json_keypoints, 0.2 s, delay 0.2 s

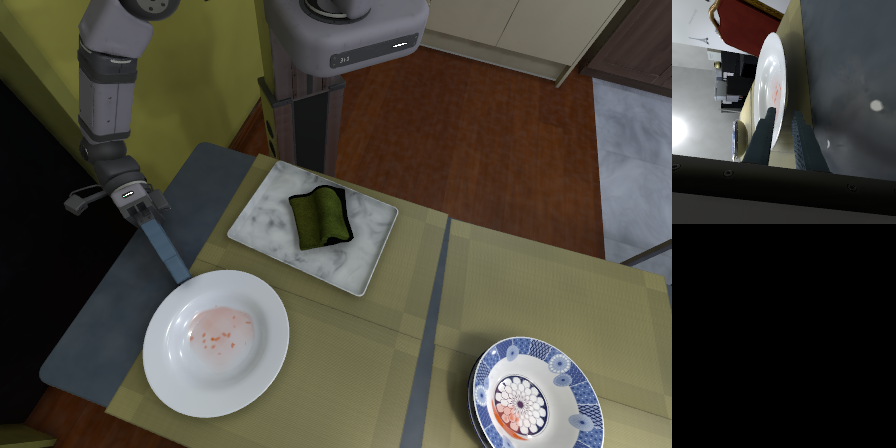R 326 -428 788, 93 16 -34, -34 -7 -94, 24. Camera 627 -313 1395, -40 27 -88, 45 89 7
{"arm": {"points": [215.3, -447.4, 829.1, 333.7, -426.5, 808.5, 319.0, -429.6, 767.5]}}

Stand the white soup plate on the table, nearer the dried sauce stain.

{"arm": {"points": [176.5, -455.0, 883.9, 294.9, -434.0, 863.3, 280.2, -437.1, 822.2]}}
